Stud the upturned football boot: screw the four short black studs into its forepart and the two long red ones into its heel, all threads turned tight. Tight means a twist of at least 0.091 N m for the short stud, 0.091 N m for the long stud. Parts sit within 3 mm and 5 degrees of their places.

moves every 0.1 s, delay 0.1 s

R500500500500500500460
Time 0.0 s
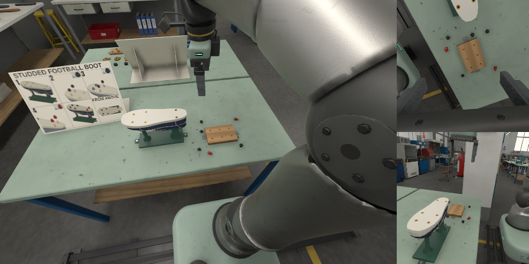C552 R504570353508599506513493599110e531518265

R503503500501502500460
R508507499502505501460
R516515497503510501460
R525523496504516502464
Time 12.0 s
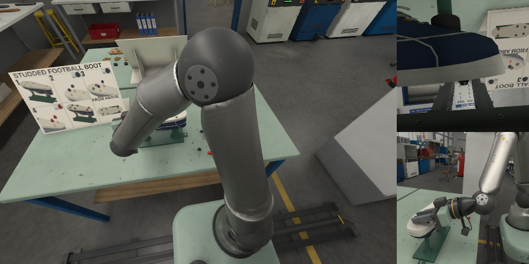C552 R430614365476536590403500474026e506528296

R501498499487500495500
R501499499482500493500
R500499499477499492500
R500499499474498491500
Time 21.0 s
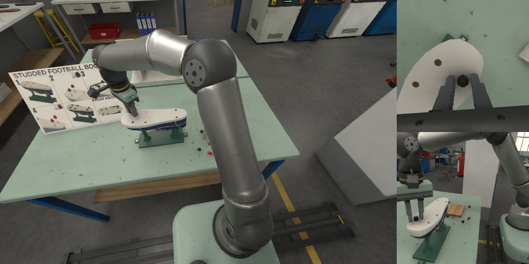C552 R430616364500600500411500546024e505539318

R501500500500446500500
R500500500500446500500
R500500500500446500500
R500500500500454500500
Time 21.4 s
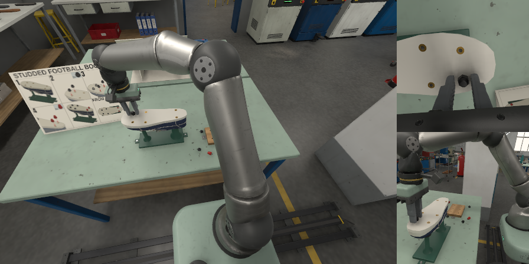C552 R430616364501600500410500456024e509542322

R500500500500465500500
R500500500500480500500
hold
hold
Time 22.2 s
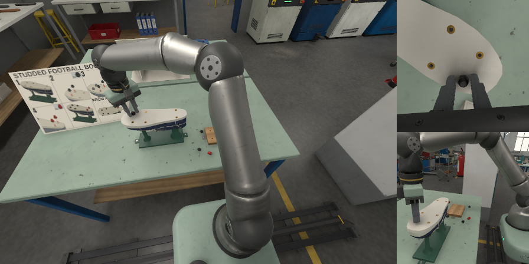C552 R430616364501600500430501429017e510543324

hold
R500500500500506500500
R500500500500517500500
R500500500500530500500
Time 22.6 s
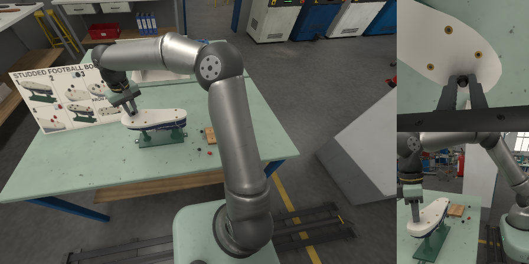C552 R430616364501600500422501438017e510543323

R500500500500543500500
R500500500500551500500
R500500500500554500500
R500500500500554500500
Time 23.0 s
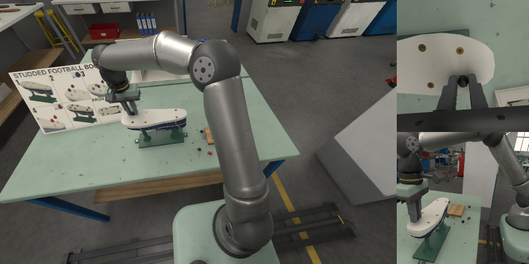C552 R430616364500600500401500516017e506540319

R500500500500555500500
R500500500500555500500
R501500500500555500500
R501500500500555500500
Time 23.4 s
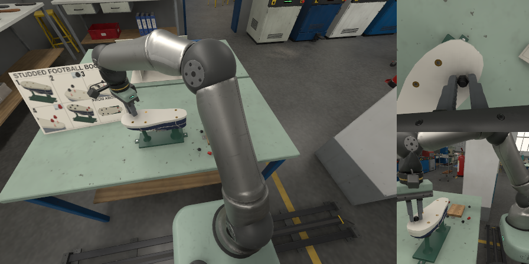C552 R430616364500600499437500578017e503538314

R501500500500554499500
R501500500500554499500
R501500500500555500500
R501500500500555500500
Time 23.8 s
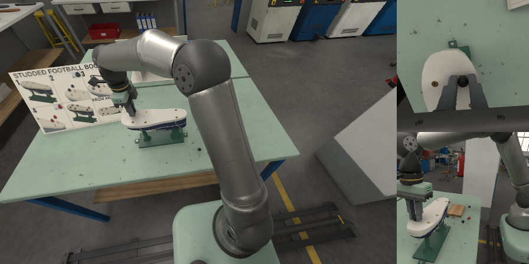C552 R430616364499600500515500599017e500537310

R501501500500555499500
R501501500500554499500
R501501500500554500500
R501501500500555500500
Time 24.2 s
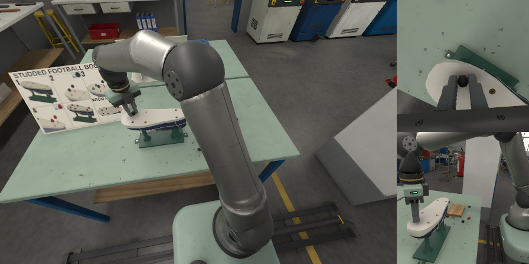C552 R430616364499600500583500555017e497536306

R501501500500555499500
R500501500499554500500
R500501500500554500500
R500501500500555500500
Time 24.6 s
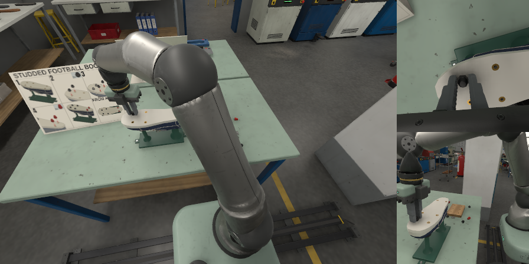C552 R430616364500600500597500475017e493536303

R500501500500555500500
R500501500500554500500
R500501500500554500500
R500501500500555500500
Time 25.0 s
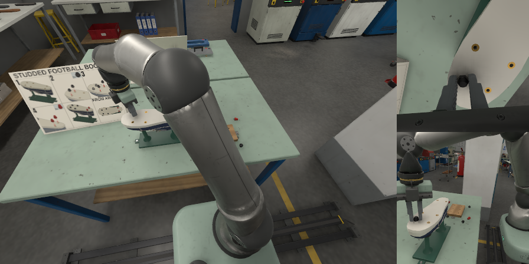C552 R430616364500600500547500412017e490536300

R500501500500555500500
R500501500500554500500
R500501500500554500500
R500501500500550500500
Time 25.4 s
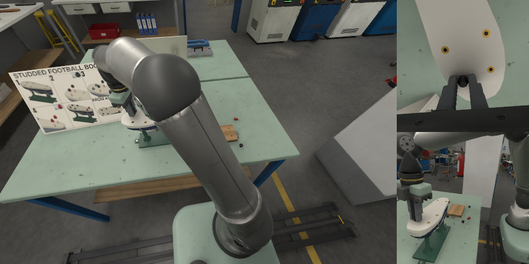C552 R430616364500600500466500406017e487536296

R500501500500541500500
R500501500500528500500
R500501500500513500500
hold
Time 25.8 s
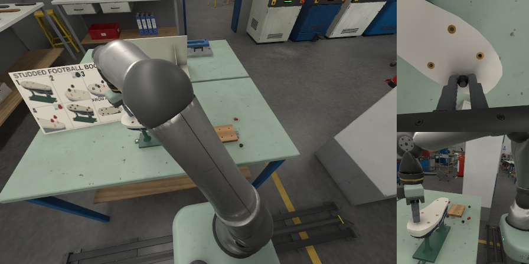C552 R430616364500600500429500429017e485537295

hold
R500501500500499500510
R500501500500499500507
hold
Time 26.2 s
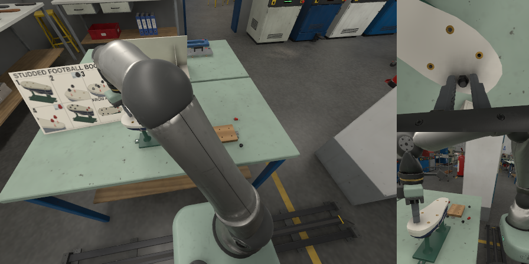C552 R430617364500600500429500429024e485537295

hold
R500499500500499500500
R500499500500490500500
R500500500500477500500
R500500501500463500500
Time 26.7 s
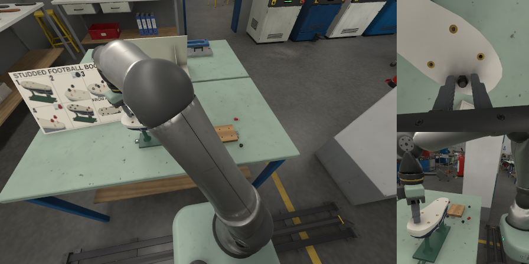C552 R430617364500600500443500418024e486536295

R500500500500452500500
R500500500500447500500
R500500500500445500500
R500500500500445500500
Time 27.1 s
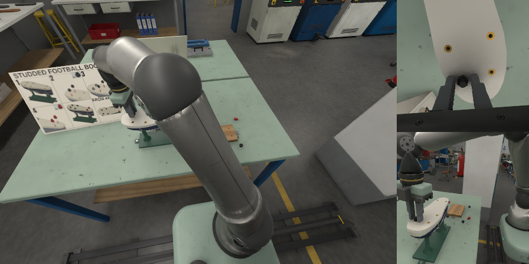C552 R430617364500600500517500401024e489536298

R500500500500445500500
R500500500500446500500
R500500500500446500500
R500500500500445500500
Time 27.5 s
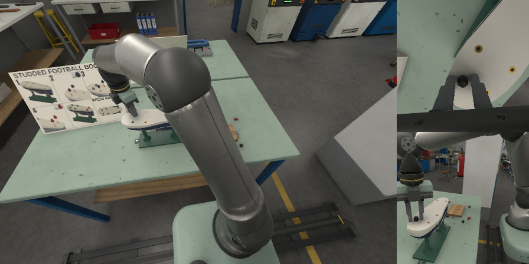C552 R430617364500600500584501446024e492535302

R500500500500445500500
R500500500500446500500
R500500500500446500500
R500500500500445499500
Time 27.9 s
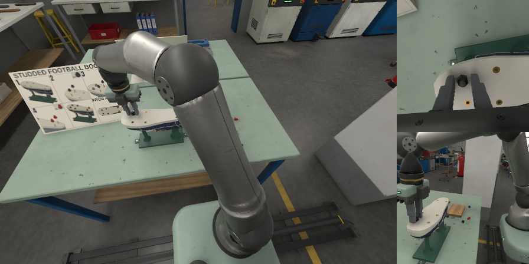C552 R430616364499600500597501526024e496536305

R500500500500445499500
R500500500500446500500
R500500500500446500500
R500500500500445500500
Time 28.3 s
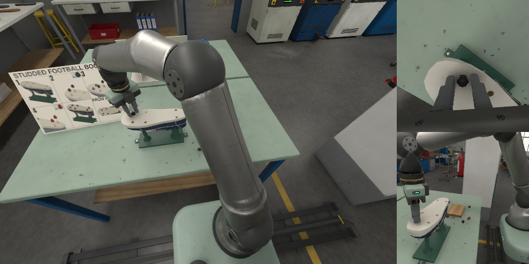C552 R430616364500600500546500589024e499536308

R500500500500445500500e510503512
R500500500500445500500
R500500500500445500500
R500500500500446500500
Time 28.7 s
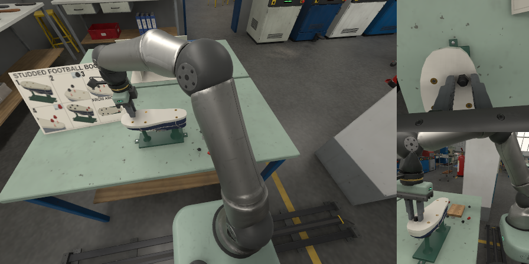C552 R430616364500600500464500593024e503538313

R500500500500446500500
R500500500500445500500
R500500500500445500500
R500501500500446500500
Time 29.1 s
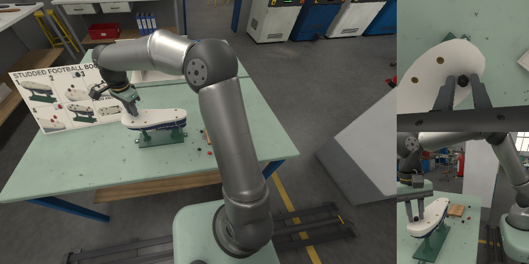C552 R430616364500600500407500536024e506539318

R500501500500446500500
R500500500500446500500
R500500500500447500500
R500500500500454500500
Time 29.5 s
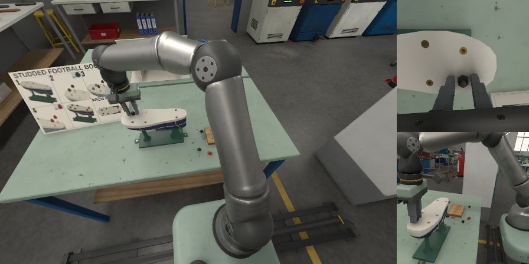C552 R430616364500600500410500457024e509542322

R500500500500465500500
R500500500500480500500
hold
hold
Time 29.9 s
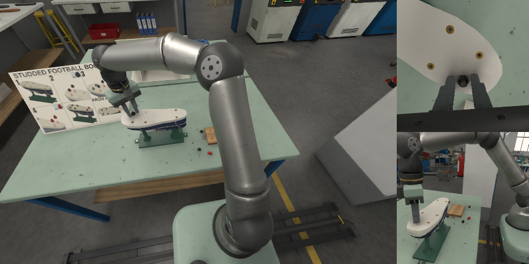C552 R430616364500600500430500429024e510543324

hold
R500500500500500500476
hold
hold
hold
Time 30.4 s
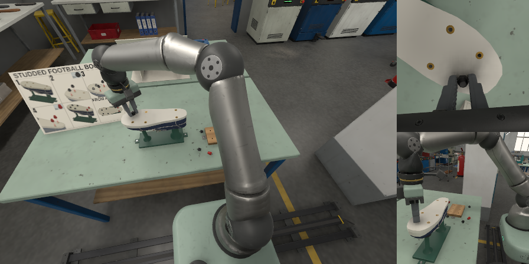C552 R430616364500600500430500429017e510543324

R500500500500505500500
R500500500500516500500
R500500500500529500500
R500500500500542500500
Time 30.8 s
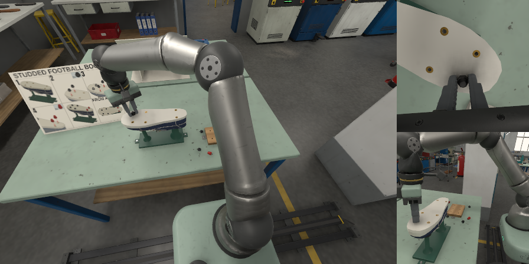C552 R430616364500600500415500448017e509542323

R500500500500549500500
R500500500500551500500
R500500500500551500500
R500500500500551500500
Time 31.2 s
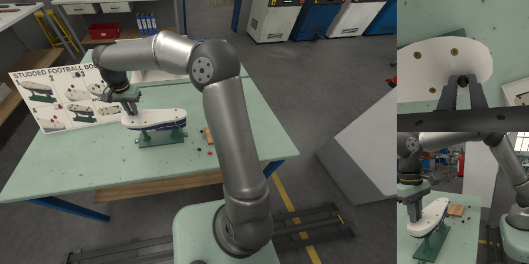C552 R430617364500600500402500521017e506540318

R500500500500551500500
R501500500500551500500
R501500500500551500500
R501500500500551500500
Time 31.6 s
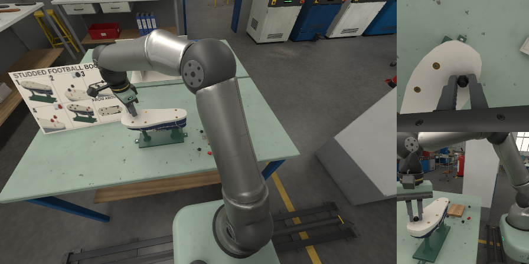C552 R430617364500600500446500584017e503538314

R501500500500551499500
R501500500500551499500
R501500500500551500500
R501500500500551500500
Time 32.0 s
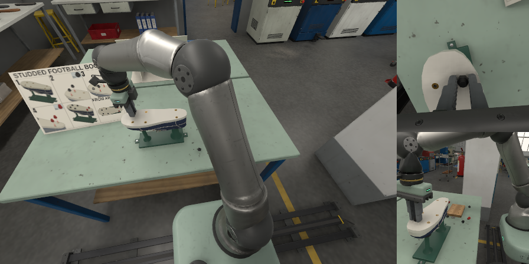C552 R430617364499600500520500598017e500537310

R501500500500551500500
R501500500500551500500
R501500500499552500500
R501500500499551500500
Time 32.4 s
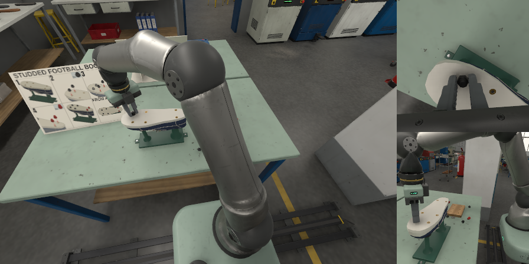C552 R430617364499600500584501555017e497536306

R501500500500551499500
R500500500500551499500
R500499500500551500500
R500499500500551500500
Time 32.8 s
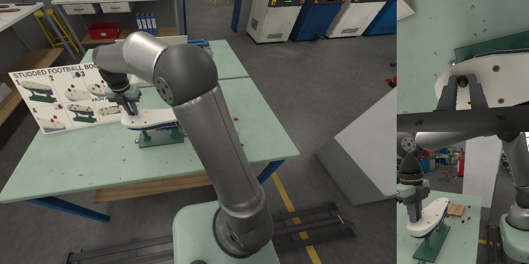C552 R430617364500600500598500480017e494536303

R500499500500551500500
R500499500500552500500
R500499500500551500500
R500499500500551500500
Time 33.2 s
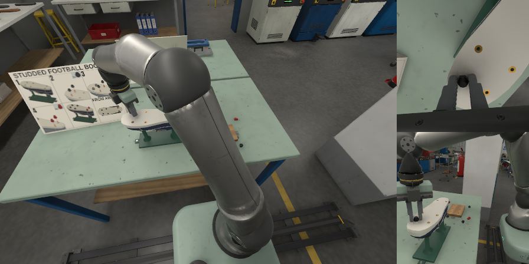C552 R430617364500600500556500417017e491536300

R500499500500551500500
R500499500500551500500
R500499500500548500500
R500499500500540500500
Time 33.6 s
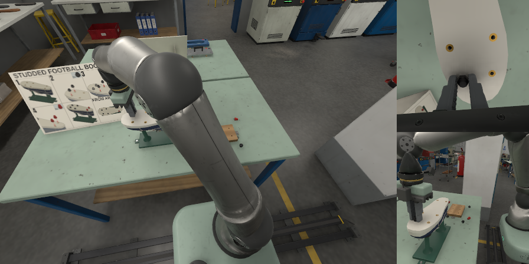C552 R430617364500600500483500401017e488536297

R500499500500531500500
R500499500500523500500
R500499500500516500500
R500499500500511500500
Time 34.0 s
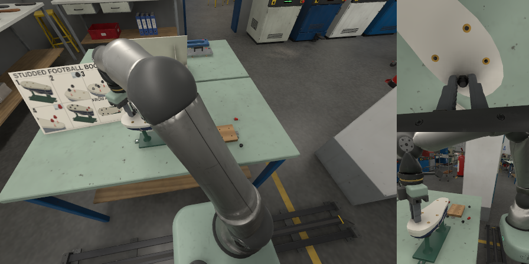C552 R430617364500600500448500415017e486536296

R500499500500508500500
R500499500500506500500
R500499500500504500500
hold
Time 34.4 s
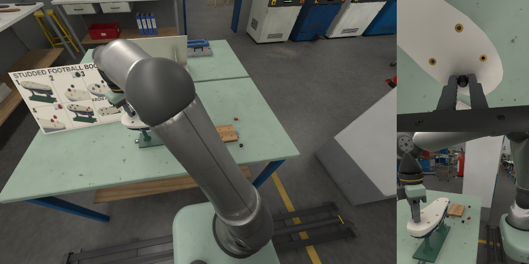C552 R430617364500600500440500420017e486537296

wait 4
R500498500
hold
hold
R500498500500502500500
R500498500500503500500
hold
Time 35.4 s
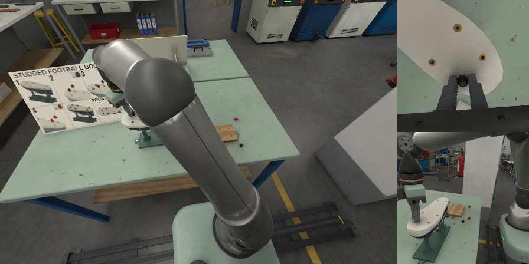C552 R430617364500600500439500421017e485537296

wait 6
R500497500500501500500
R500497500500503500500
hold
hold
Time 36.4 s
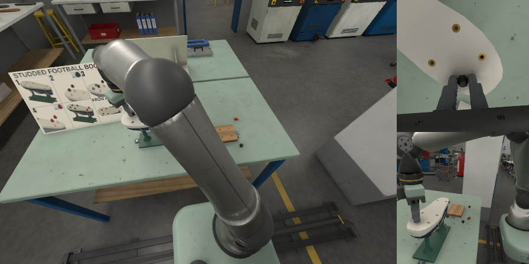C552 R430617364500600500436500423017e485537295

R500498500501502500500
R500498500501504500500
R500498500500504500500
hold
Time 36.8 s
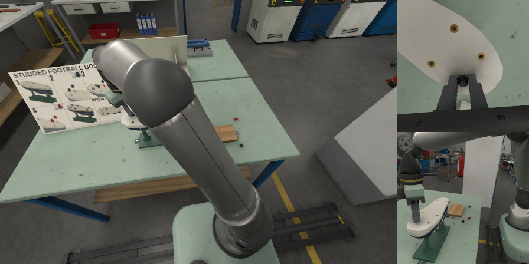C552 R430617364500600500433500426017e485537295

hold
R500498500500502500500
R500498500500504500500
hold
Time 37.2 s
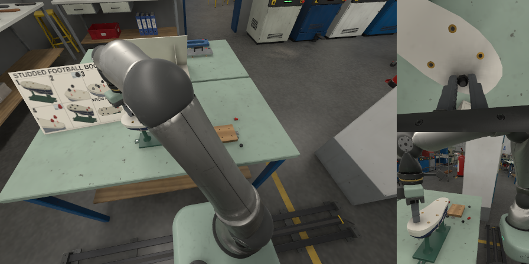C552 R430617364500600500431500427017e485537295

hold
R501498500500501500510
R501498500500501500508
R500499500500500500500
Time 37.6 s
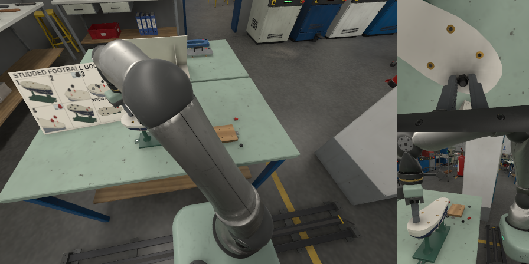C552 R430616364500600500430500429027e485537295

hold
R500501500500498500500
R501500500500488500500
R500500500500476500500
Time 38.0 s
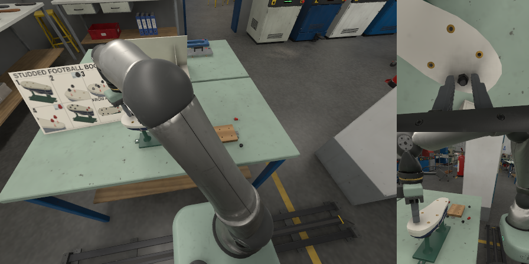C552 R430616364500600500432500426025e485537295

R500500499500462500500
R500500499500451500500
R500500500500446500500
R500500501500446500500
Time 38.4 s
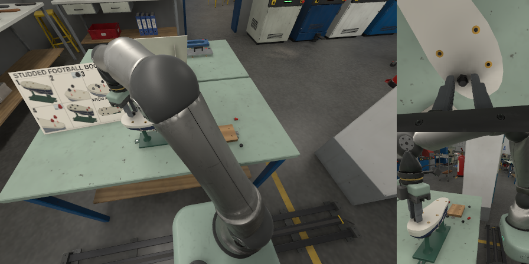C552 R430616364500600500488500401025e488536298

R500500500500446500500
R500500500500445500500
R500500500500445500500
R500500500500446500500
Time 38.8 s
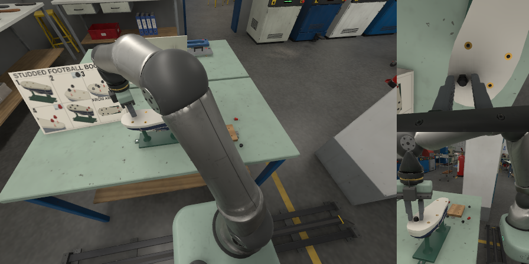C552 R430616364500600501566500425025e492535301

R500500499500446500500
R500500500500445500500
R500500500500445500500
R500500500500445499500
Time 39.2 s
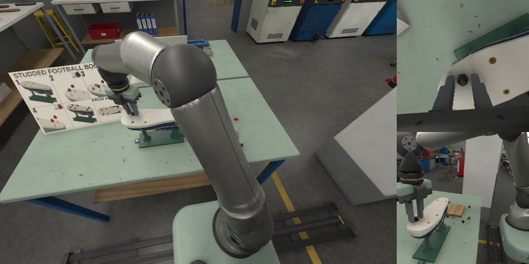C552 R430616364499600501600501498025e495535304

R500500500500445499500
R500500500499446500500
R500500500499446500500
R500500500500445500500
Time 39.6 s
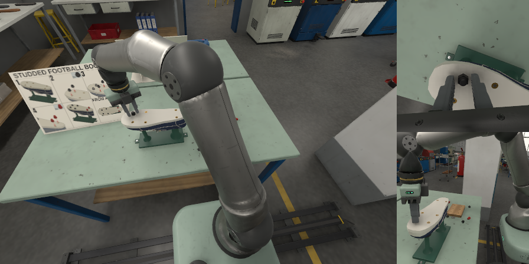C552 R430616364500600500569500572025e498536308

R500500500500445500500
R500500500500446500500
R500500500500446500500
R500500500500445500500
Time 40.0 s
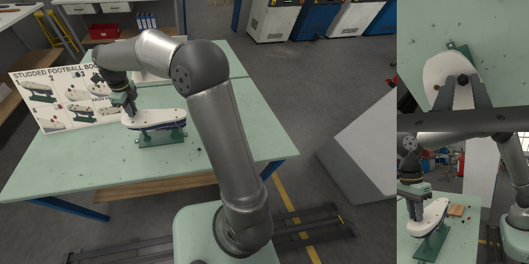C552 R430616364500600500493500600025e501537311

R500500500500445500500
R500500500500446500500
R500500500500446500500
R500500500500445500500e510506513
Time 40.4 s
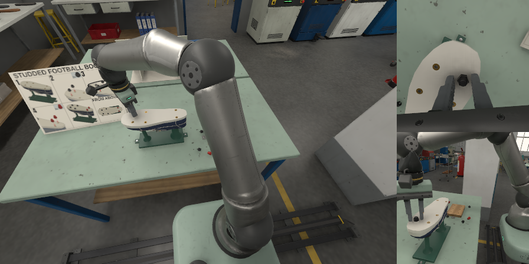C552 R430616364500600500421500562025e504539316

R500500500500445500500
R501500501500446500500
R500500500500445500500
R500501500500447500500
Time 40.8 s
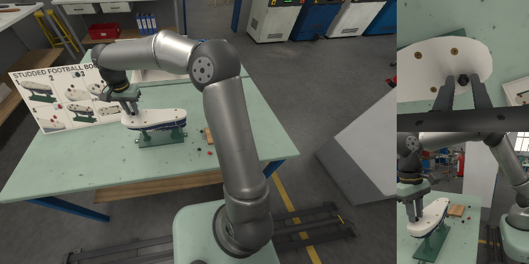C552 R430616364501600500401501483025e508541321

R500500500500456500500
R500500500499467500500
R500500500499482500500
R500500500500494500500
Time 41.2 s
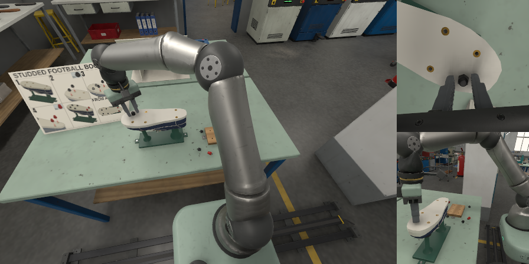C552 R430616364501600500428500430025e510543324

hold
hold
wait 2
R500501500
R500502500
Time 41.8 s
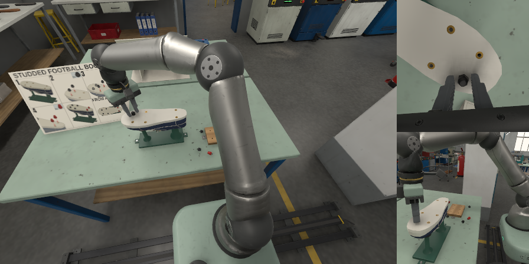C552 R430616364500600500430500429025e510543324

hold
hold
hold
R500500500500500500476
hold
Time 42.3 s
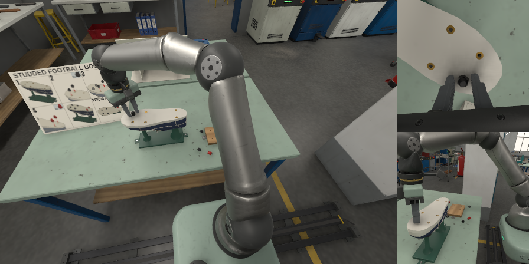C552 R430616364501600500430500429025e510543324

hold
hold
R500500500500506500500
R500500500500517500500
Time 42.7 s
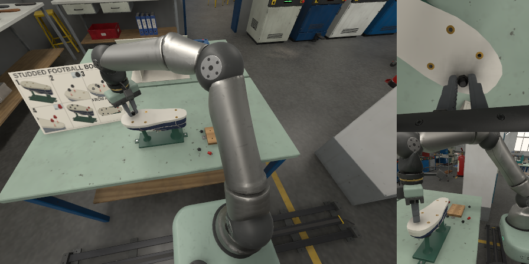C552 R430616364500600500429500430016e510543324

R500500500500531500500
R500500500500543500500
R500500500500548500500
R500500501500551500500
